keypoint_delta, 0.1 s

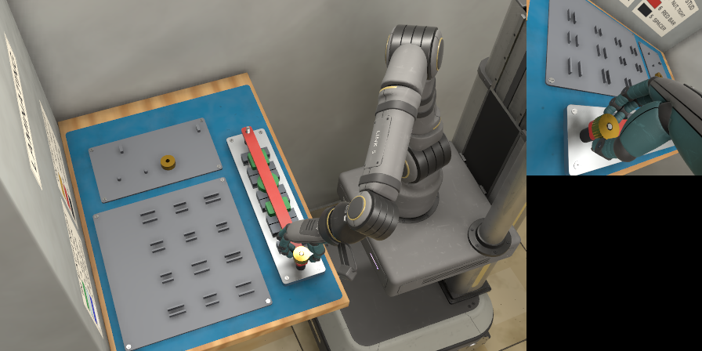R 66 1100 563, 1 100 1, -92 1 38, 29, tips 12 18 104, 20 59 105, 5 60 105. Base. Camera 1980, 0 83 55, 100 0 0

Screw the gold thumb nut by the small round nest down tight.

R501498500496501528500500469t500501500i500500500m500500500 B500500500
